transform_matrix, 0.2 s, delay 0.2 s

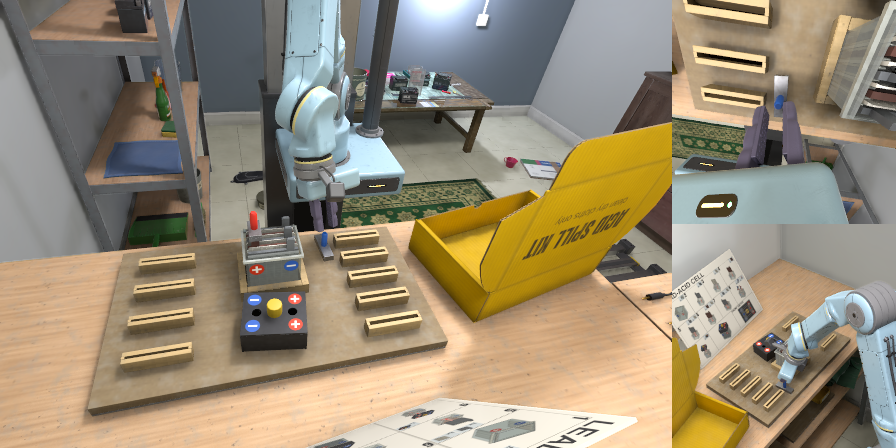R 501 -106 86, 30 11 -95, 34 -94 0, 18. Camera 1003 -245 513, -74 24 -63, 25 97 8
matrix: 0.892 0.340 0.298 0.501 0.322 -0.941 0.107 -0.106 0.317 0.000 -0.948 0.086; gripper: 0.018

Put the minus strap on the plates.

matrix: 0.888 0.352 0.297 0.501 0.334 -0.936 0.111 -0.103 0.317 0.000 -0.948 0.057
